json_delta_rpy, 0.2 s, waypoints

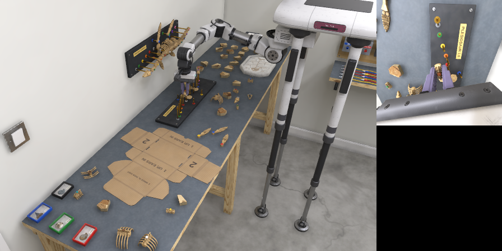R 614 383 133, -1 0 -100, 96 27 -1, 14. Base. Camera -130 1753 1062, 38 -71 -60, -89 -46 -1

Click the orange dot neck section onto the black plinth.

{"arm": {"position": {"x": 22.9, "y": 5.0, "z": -5.7}, "rotation": {"roll": 0.2, "pitch": -0.5, "yaw": 2.9}, "grip": 0.00}}
